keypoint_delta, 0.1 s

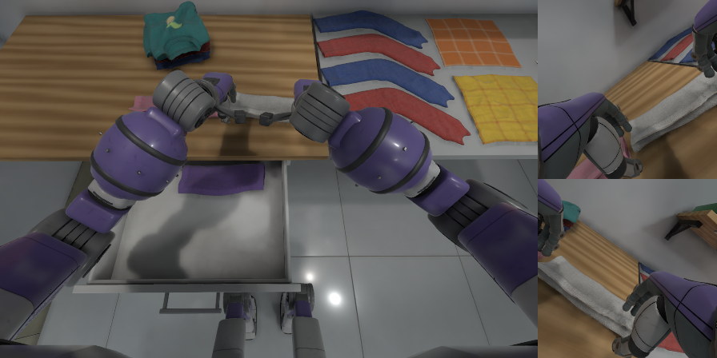R 74 429 366, 2 98 20, 10 -20 97, 44, tips 15 17 124, 21 76 126, 4 77 125, -13 76 122. L -100 430 386, 2 98 20, -10 20 -97, 44, tips 15 -17 124, 21 -76 125, 4 -77 125, -13 -77 122. Base. Head 0 66. Camera 1263, 0 91 41, 100 0 0

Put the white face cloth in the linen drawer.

R507506515501498504501500495t500500500i500500500m500500500r500500500 L507506518500500494502499503t500500500i500501500m500500500r500501500 B500500500
